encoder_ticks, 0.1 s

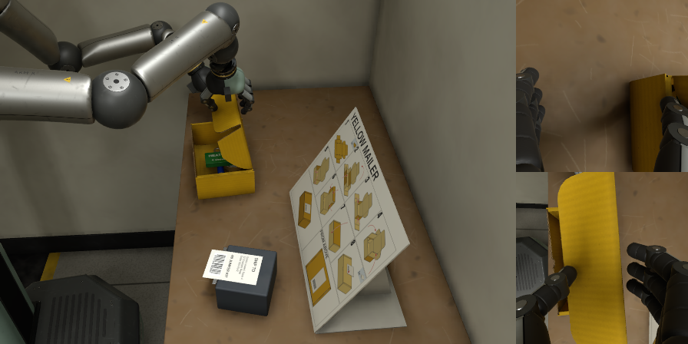R joints 78 10 -72 62 -77 -7 139, 638 56 217, 8 40 -91, 100 -5 7, 55, tips 0 -37 145, 23 35 146, 0 36 146, -23 35 146. L joints 19 20 4 81 -64 -45 151, 656 261 64, 53 -32 -79, -10 -94 32, 126, tips 0 76 145, 23 -74 147, 0 -74 147, -23 -74 147. Torso joints 817. Base. Camera 526 -1035 942, 12 74 -66, 98 -18 -2
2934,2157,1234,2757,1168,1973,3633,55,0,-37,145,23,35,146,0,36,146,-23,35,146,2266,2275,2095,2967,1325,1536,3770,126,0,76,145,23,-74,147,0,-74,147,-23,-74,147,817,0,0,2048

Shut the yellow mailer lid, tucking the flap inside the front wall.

2958,2118,1164,2657,1155,2102,3631,56,0,-38,145,23,35,146,0,36,146,-23,35,146,2259,2277,2067,2970,1363,1506,3742,118,0,52,151,23,-73,147,0,-74,147,-23,-74,147,816,0,0,2048
